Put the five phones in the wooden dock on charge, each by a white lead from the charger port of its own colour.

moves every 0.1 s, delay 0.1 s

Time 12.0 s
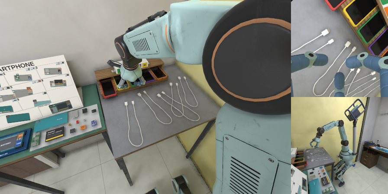C547 R481599377491593536573481566028t500473633i517510633m483510633e531511285 E478547

R500513501t500504500e500513501
R500520500t500505500e500519502
R500524500t500507500e500521502
R500526501e500522503
R500523501t500502500e500521502
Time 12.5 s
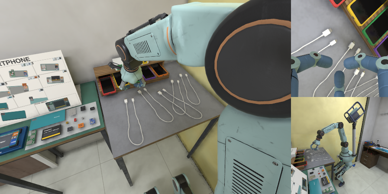C547 R482601375491593536573481566019t500481633i514508632m486508632e532511284 E478547

R500519500t500502498i496498497m504498497e501520501
R500519500t500505496i491495494m509495494e501520501
R500519500t500501500i500500501m500500501e501521501
R500519500t500502499i498499499m502499499e501521501
R500520500t500499502i505503503m495503503e501521501
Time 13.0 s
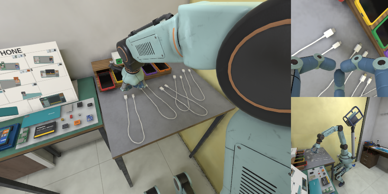C547 R483600371491593536573481566011t500484631i511506631m489506631e534510280 E478547

R500520500e501520501
R500519499e501519500
R500515499i502501501m498501501e502517499
R500510499e502514499
hold
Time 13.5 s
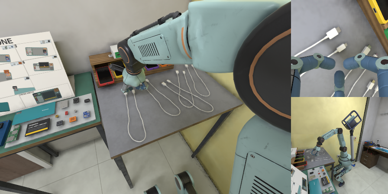C547 R485598368491593537573481566016t500483632i514508632m486508632e536509277 E478547

hold
hold
hold
R500501500
R500503501
R499510505
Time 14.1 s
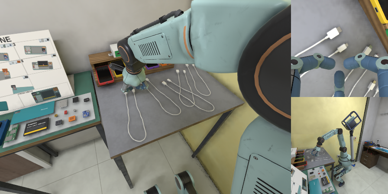C547 R485598368491593536573481566017t500483632i514508632m486508632e536509277 E478547

R497518509500501500500
R496524511
R497526510500501500500
R499521505
R500515501
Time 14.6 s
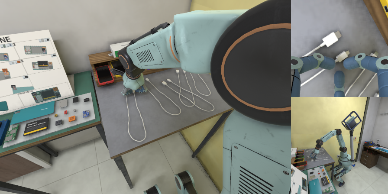C547 R483609372492593536574481565017t500483632i514508632m486508632e532513284 E478547

R500507500
hold
Rt500500501
hold
R500501500t500505501i496498501m504498501
R500503501t500505500
R500504501t500505500i496498500m504498500
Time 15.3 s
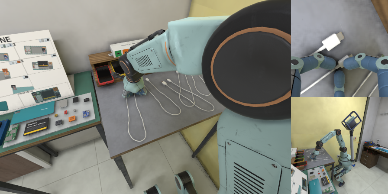C547 R483611372492593536574481565013t500486633i513507633m487507632e531513285 E478547

R500505501t500504500i495497500m504497500
R500506500t500504500m504497500
R500507500t500499500m500499500
R500509500499500500500i496498500
Ri496498500m499500499
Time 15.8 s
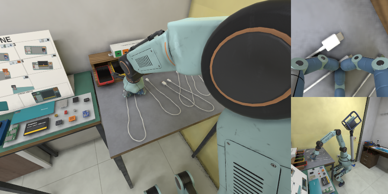C547 R483611373491592537574481565005t500489633i509505632m490506633e531513285 E478547

hold
R500508500i498499502
Ri498499503m499500501
hold
Rt500501500i502501502m501499500
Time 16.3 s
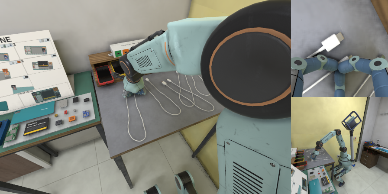C547 R483612373491593537574481565003t500489632i505503629m490507632e531513285 E478547

Rt500504498i498499499m505496497
Rt500507496i494496495m509494493
R500506500t500508495i491494493m511492491
R500503500
R500498500t500508495i492495494
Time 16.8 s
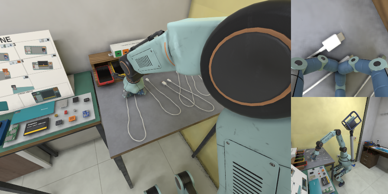C547 R483612372491593536574482565001t500490631i504503629m491507631e531513285 E478547

R500493500
R500489500t500507496i493496495m509494493
R500485501t500506497i494497497m507495495
R500484501
R500490500i494496496
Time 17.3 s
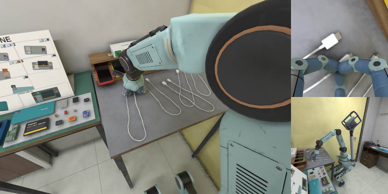C547 R483606372491593536574482565000t500491632i504503630m492506631e533512283 E478547

Rt500506496m508494495
hold
hold
R499499500i493496495
R494493498502499501500t500507496
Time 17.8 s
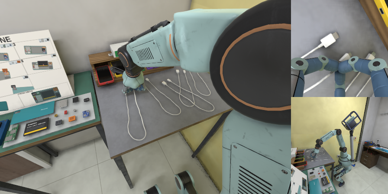C547 R483605372491593536574482565000t500491632i505503630m492505632e533512283 E478547

R487486495504497502500
R477480491506495502500
R468480488508493503500
R460491486511491504500
R456503486512490504500
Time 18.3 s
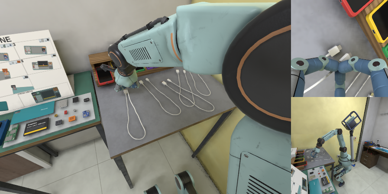C547 R471596368484588545569477569000t500491632i504503631m492506632e534509278 E478547

R460511492510492504500t500507495i492495494m509494493
R470514500508494503500
R482513508t500508494i491494493m510493492
R490510512t500508495i492495494m509494493
R496505509t500507495
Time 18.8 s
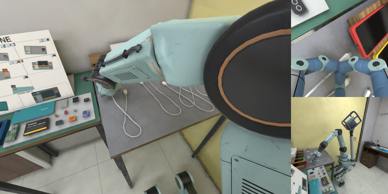C547 R454602368475580555562470572000t500491632i504503631m492506632e527513282 E478547

hold
hold
hold
R500500501502500501500
R500500503504499502500
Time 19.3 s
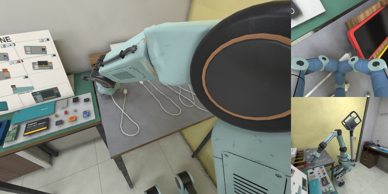C547 R454602369475579555562470572000t500491632i504503631m492506632e527513282 E478547

R499499504504499502500
R499499505504499502500
R499500505503499502500
R498500505
R498500505
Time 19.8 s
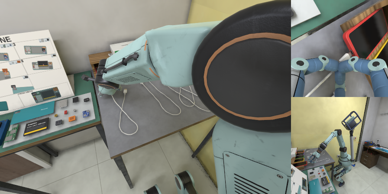C547 R453602372471575560562467571000t500491632i504503631m492506632e527513283 E478547

R498500505
R498500505
R497500505
R497500505
R498500505
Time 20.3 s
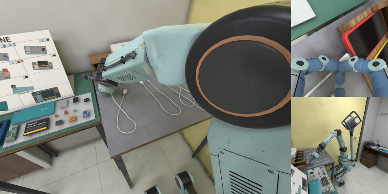C547 R452602374471575560562467571000t500491632i504503631m492505632e526514284 E478547

R498500506
R498500506
R498500505
R498500505
R498500505
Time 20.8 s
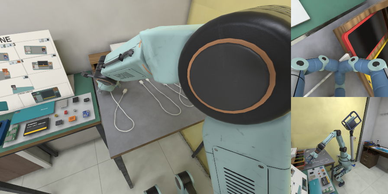C547 R451602377471575560562467571000t500491632i504503631m492505632e524515286 E478547

R497500505
R497500505t500508495
R497500506t500509494i491494493m511493492
R498500506t500510493i489494491m512493490
R500501500i489493491m513492490
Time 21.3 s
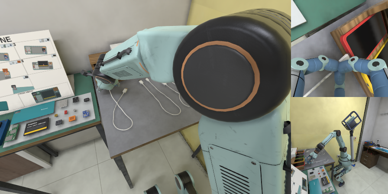C547 R449602379471575560562467571000t500491632i504503631m492505632e523516287 E478547

hold
Rt500510493
hold
hold
hold
R499500503t500508494i491495493m510494492
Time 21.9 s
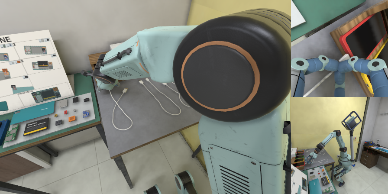C547 R450602379471574560562467571000t500491633i504503631m492505632e524516287 E478547

R498500506t500508495i492495494m509494493
R497500507m510494492
R497501509t500510494i490494492m511493491
Rt500511493i489494491m513493490
R497500506m514493489
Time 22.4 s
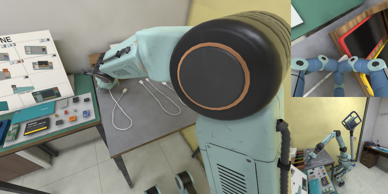C547 R449602380471575560562467571000t500491633i504502631m491504632e523517288 E478547

R499501501500500500500
R501501497
R502501496
Rt500509493i490494492m512493490
Rt500508494i492494493m510494492
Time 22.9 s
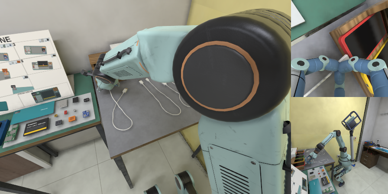C547 R450602379471575560562467571000t500492633i504503631m492505633e524516287 E478547

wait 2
Rt500504496i496497496m506496494
Rt500497498i504502499m500500498
Rt500493499i509505501m495503499
Rt500492500i510505502m494503500
hold
Rt500498501
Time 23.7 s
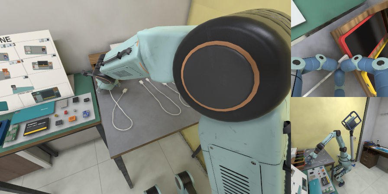C547 R450602379471575560562467571013t500485632i512507632m488507632e524516287 E478547

hold
hold
hold
R502490497
R508481495499500499500
R525480500497499498500
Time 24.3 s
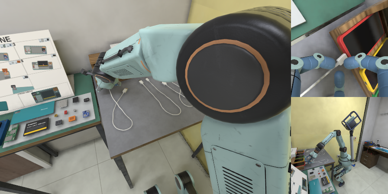C547 R451598378471575559562467572017t500484633i515508633m486508632e526514285 E478547

R542484508494497496500
R552488514492496495500
R556492516491496494500
R557498516490496494500
R556502516490496494500
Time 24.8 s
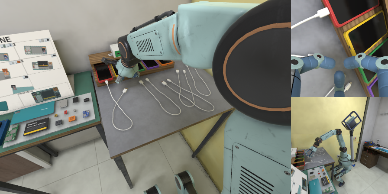C547 R479593384475585546554473580017t500484633i515508633m486508632e534511283 E478547

R556507517491495495500
R552510515492495495500
R542510512493497496500
R529507509495498497500
R515504505
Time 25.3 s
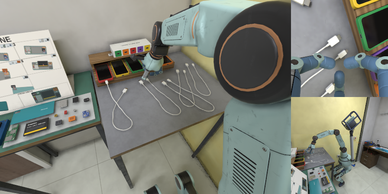C547 R504597391478592531546481587017t500484633i515508633m486508632e537514290 E478547

R505501501
R500500500500500499500
hold
hold
R497509503
